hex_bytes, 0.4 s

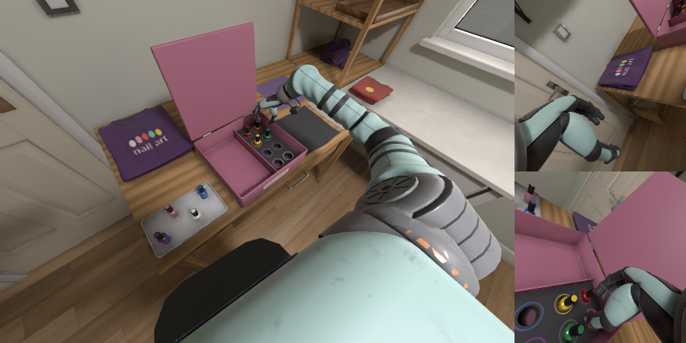R 55 448 514, -1 100 1, -96 -1 28, 32, tips 12 17 104, 18 62 105, 3 62 105. L -512 347 68, 0 100 0, 28 0 -96, 46, tips 13 -9 105, 17 -69 106, 4 -68 106. Base. Head -32 52. Camera 590, 5 84 54, 100 -6 0

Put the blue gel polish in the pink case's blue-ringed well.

B959977D381180A7BB93C8008008008008008008008008007FC8018018008008006E6800800800800800800800800800800800800800800
